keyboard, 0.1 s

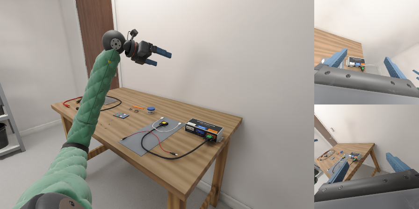R 485 141 258, 1 26 96, 99 14 -4, 110. L 17 57 706, 86 33 39, 50 -36 -79, 110. Camera 1278, 0 36 93, 100 0 0

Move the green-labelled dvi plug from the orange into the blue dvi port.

L> d19 f11 s2 q1 j2
